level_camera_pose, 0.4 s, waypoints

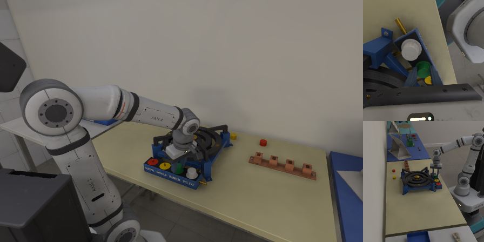R -33 502 635, -17 97 20, -76 0 -65, 32. Base. Camera 560, -2 43 90, 100 4 0
R492626409483597520424500435032 B500500500

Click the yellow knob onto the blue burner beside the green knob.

R492625409482596520424499435042
